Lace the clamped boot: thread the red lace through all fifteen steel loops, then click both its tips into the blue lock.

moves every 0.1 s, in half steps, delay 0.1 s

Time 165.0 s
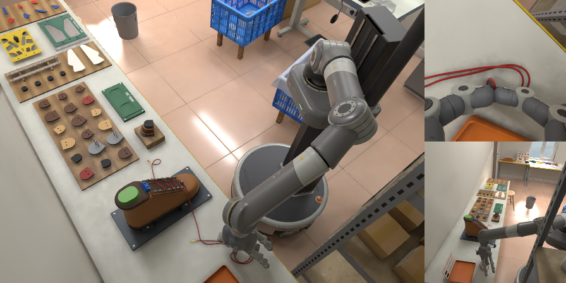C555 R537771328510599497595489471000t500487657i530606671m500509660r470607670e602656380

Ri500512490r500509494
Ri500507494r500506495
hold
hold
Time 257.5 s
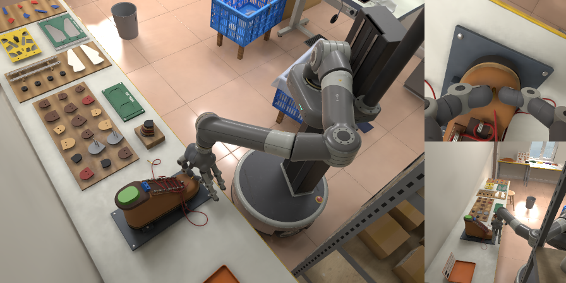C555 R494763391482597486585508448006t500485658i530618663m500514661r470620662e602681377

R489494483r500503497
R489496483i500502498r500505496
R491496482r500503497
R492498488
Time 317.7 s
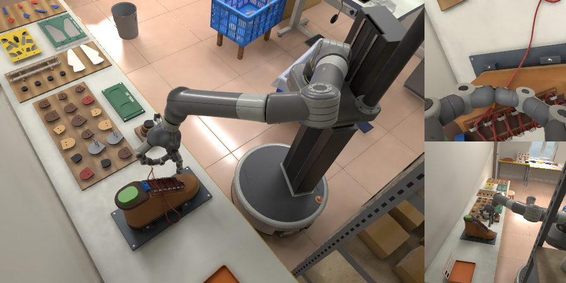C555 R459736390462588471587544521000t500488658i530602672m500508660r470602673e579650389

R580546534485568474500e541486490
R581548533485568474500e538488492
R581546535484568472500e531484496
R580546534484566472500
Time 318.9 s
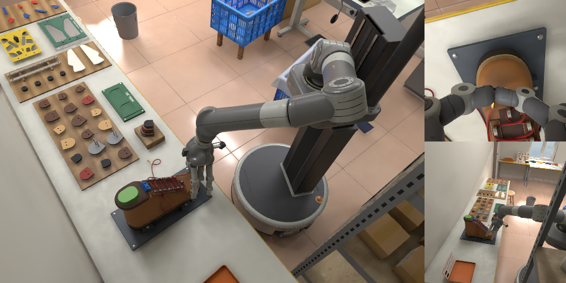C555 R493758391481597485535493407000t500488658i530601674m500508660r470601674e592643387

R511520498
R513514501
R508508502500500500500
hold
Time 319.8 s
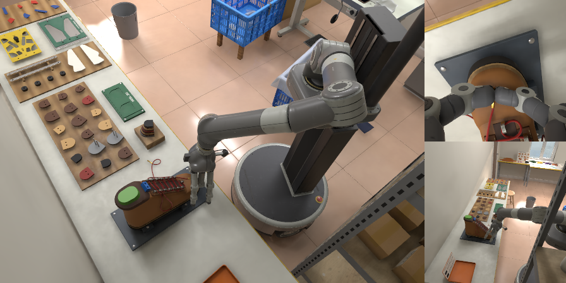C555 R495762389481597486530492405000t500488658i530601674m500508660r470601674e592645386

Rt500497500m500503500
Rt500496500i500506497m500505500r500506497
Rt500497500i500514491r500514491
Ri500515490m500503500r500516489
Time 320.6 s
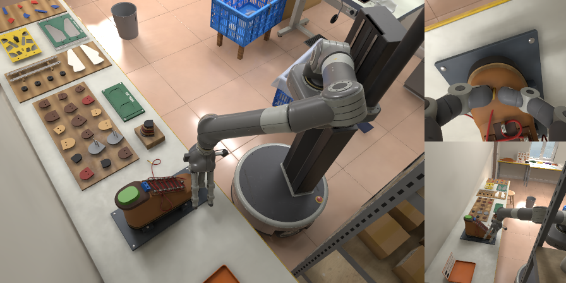C555 R495762389481597486530492405006t500484658i530619662m500513660r470622660e592645386

R489498498r500502498
R483496497i500502499
R481494496
R481494496
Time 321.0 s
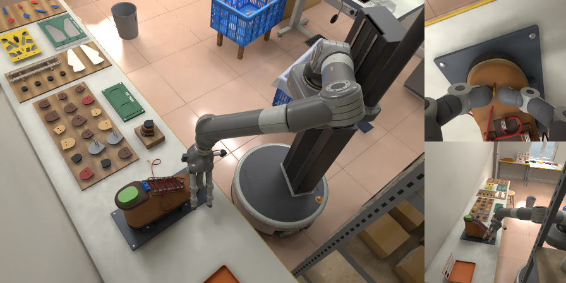C555 R494762389481597486530492405006t500484658i530624657m500513660r470624658e591645386

R481494496
R483496497
R491500497
R496504498
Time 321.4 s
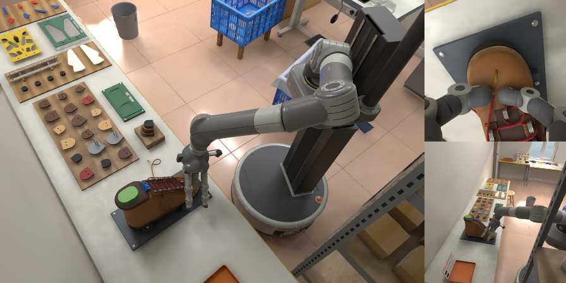C555 R489761388481597486530492405006t500484658i530625657m500513660r470625657e588646387

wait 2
Rt500502500m500498500
Rt500505500m500495500
hold
Rt500504500m500495500
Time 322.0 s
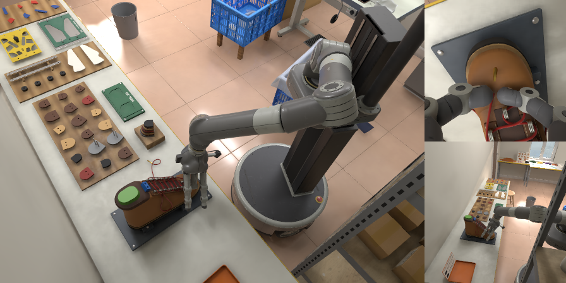C555 R489761387481597486530492405002t500486658i530625657m500511660r470625657e588647387

Rt500499500m500499500
Rt500501499i500498502m500496498r500496503
Rt500502499i500494505r500493506
Ri500492507m500496498r500493506
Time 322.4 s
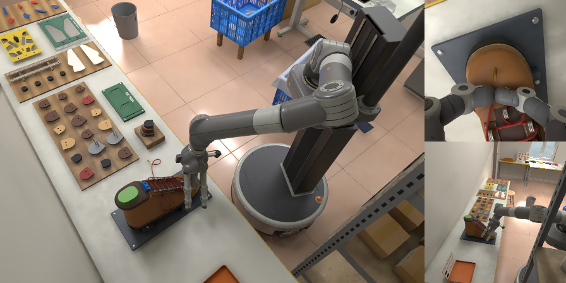C555 R489761387481597486530492405000t500488658i530625657m500509660r470624657e588647387

Ri500493506r500492506
R498482508498502501500t500502499i500493505r500492506
R495460518497506502500i500496503r500493505e504478507
R478440536492514503500r500493505e494466516
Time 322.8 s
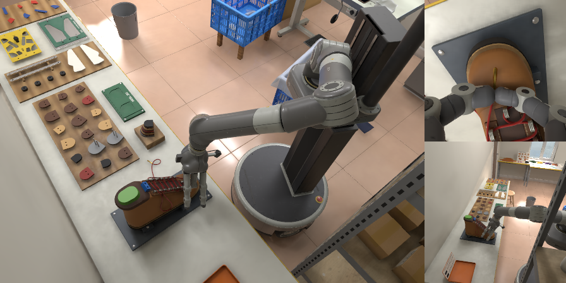C555 R488760388481597485529491405000t500488658i530616665m500508660r470614665e588646387

R457432555488522503500i500496503e477458527
R439420571484528505500e465450538
R430408580481534508500i500497502e462446544
R427402586479536509500e463448549
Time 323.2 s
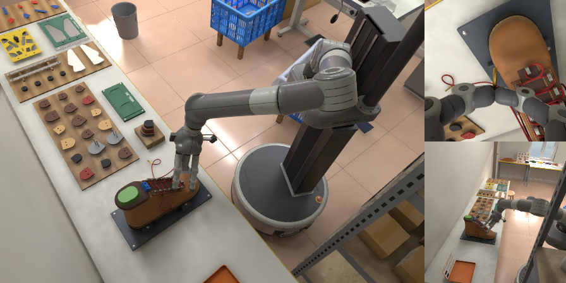C555 R480745399475595481515484402000t500488658i530611668m500508660r470609669e584636393

R426402587479536509500
R426402587479538509500i500499500
R426400587479538509500
R426402584482536509500i500498501e469468547
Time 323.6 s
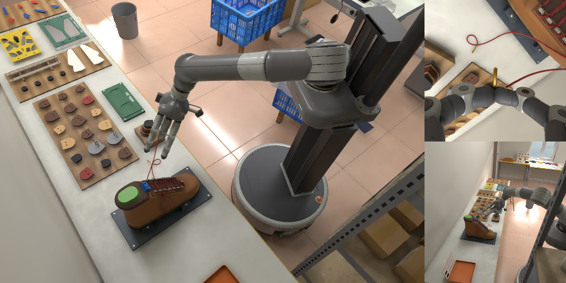C555 R465726415464590475492470405000t500488658i530610668m500508660r470608670e575625404

R431410577482534509500i500496502e472476540
R449442531479534509500e488486522
R469478475474536508500e511496498
R491516417472534509500e531508470
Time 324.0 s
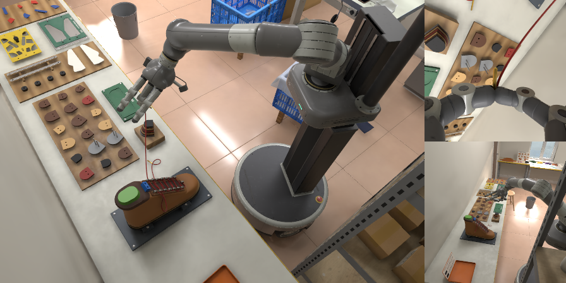C555 R449705433452584474469456416000t500488658i530607670m500508660r470608670e570619413

R507544380472530509500e543518453
R517558366471528507500e549526446
R520560363471528507500e549534446
R520560367472528509500e547542445
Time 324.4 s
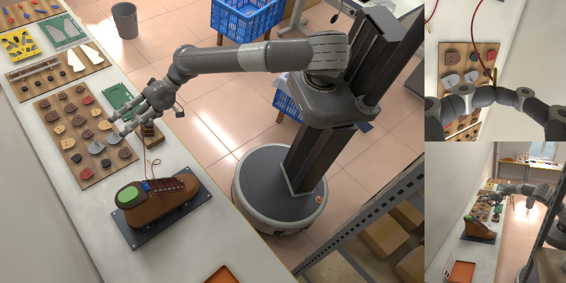C555 R448710413441575470453438437000t500488658i530605671m500508660r470607670e577623405

R521556371474526508500e544546447
R527546391482518505500e542542455
R534536413489510502500e542532465
R535526434494504502500e538522475
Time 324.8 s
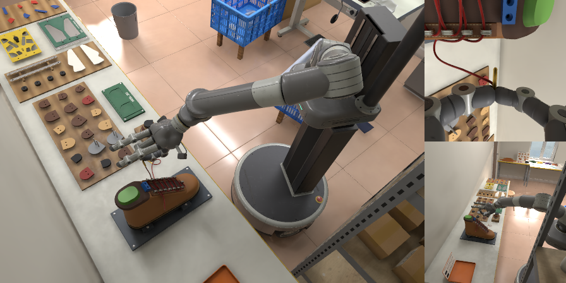C555 R452723383431565469446424463000t500488658i530605671m500508660r470607670e587631395

R532520447e533518481
R524520460
R516520470
R509512485
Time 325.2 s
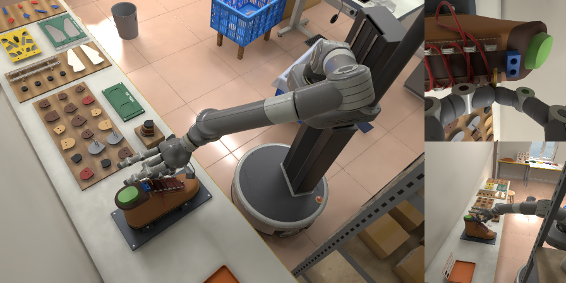C555 R459728370430564468445423466000t500488658i530605671m500508660r470607670e594635390

R504506495
hold
hold
R501500494501500502500
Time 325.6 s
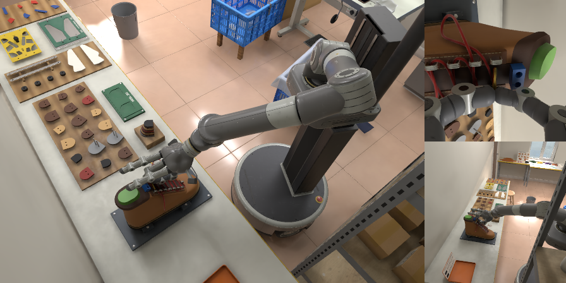C555 R460730368430564468446423466000t500488658i530605671m500508660r470607670e595637389

R503502491502500503500
R506502487503500505500
R506500487503500508500
R507498488505500511500
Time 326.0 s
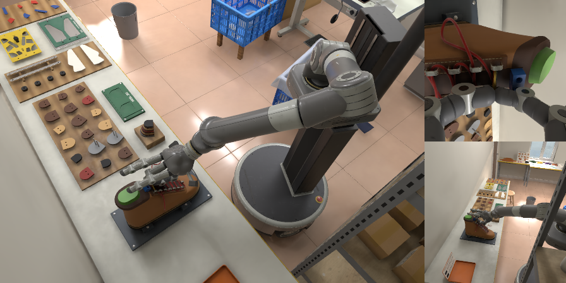C555 R461730367429563469447423465000t500488658i530605671m500508660r470607670e597639388

R508498490508500512500
R508498490509498513500
R505498489511494517500
R505500489512488518500
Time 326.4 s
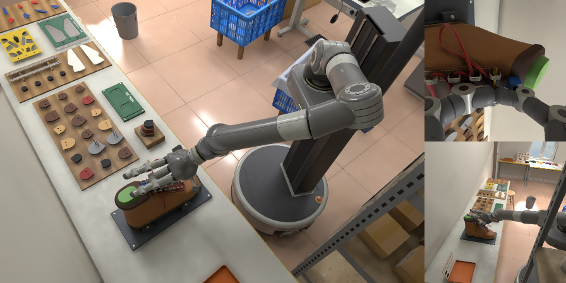C555 R462729364423558472454420461000t500488658i530605671m500508660r470607670e604646384

R504500492514486517500e537572476
R502498496515486516500e528568481
R501498494514486514500
R502498496508490509500
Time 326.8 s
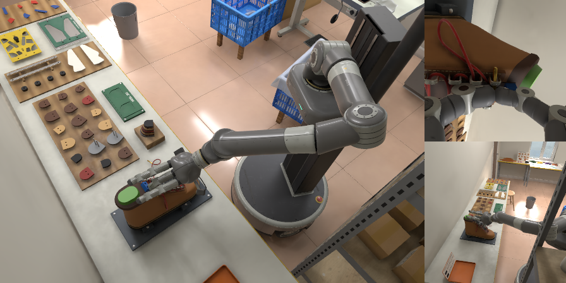C555 R463729362419551470469420448000t500488658i530605671m500508660r470607670e611660379

hold
hold
Ri500501500
Rt500502499i500502499m500498499r500502499
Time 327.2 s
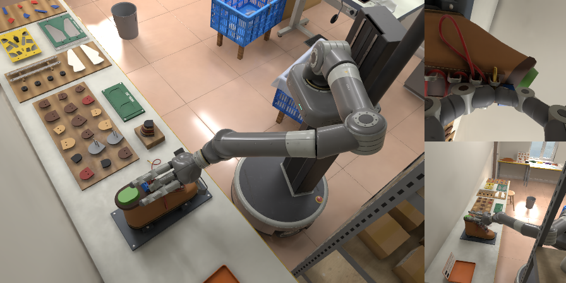C555 R463729362419549468475421444000t500488658i530605671m500508660r470607670e613664378

Rt500499499i500509494m500501499r500508494
Rt500496500i500515489m500505500r500512491
Rt500496500i500515489m500506500r500512490
R500500500t500496500i500511492r500511491
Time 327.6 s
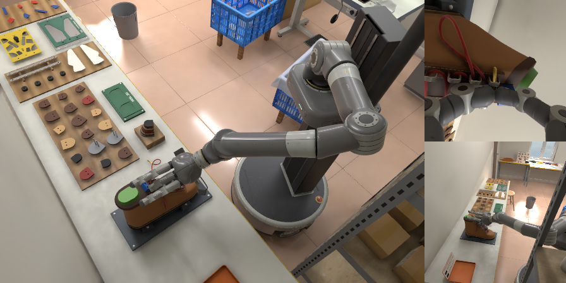C555 R463729362419549468475421444000t500487658i530613666m500509660r470614666e613664378

Rt500497500i500506495
hold
Rt500498500
hold
